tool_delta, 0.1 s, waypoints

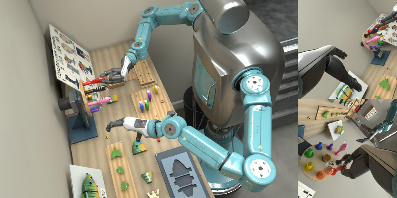R -267 920 860, -96 -1 -30, 30 -3 -95, 8, tips 14 30 124, 16 62 126, 7 45 63. L -161 918 575, -50 86 10, 83 51 -20, 96, tips 15 12 123, 21 -106 124, 4 -106 125. Base. Camera 1182, -6 78 62, 100 8 0

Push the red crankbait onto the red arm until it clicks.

R500500492500499499508t501493500i500509499m500499504 L500500500499500500500 B500500500
